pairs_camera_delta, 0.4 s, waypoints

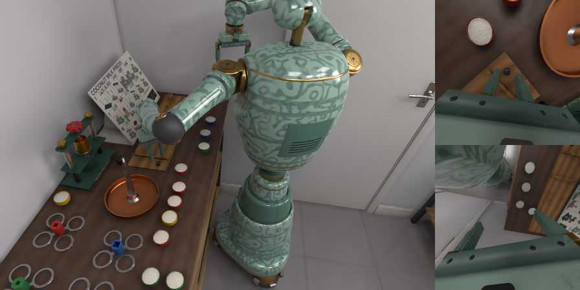R 60 -344 1161, -3 74 67, -96 17 -22, 110. L -252 44 1174, 5 83 55, -88 30 -38, 33. Base. Camera 892, 4 -74 -67

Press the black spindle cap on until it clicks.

R: position x=+0 y=+0 z=+0 | L: position x=-2 y=+29 z=+27 rotation rx=-0.3 ry=-0.3 rz=+0.2 | base forward=+0 left=+0 turn_left=+0.0
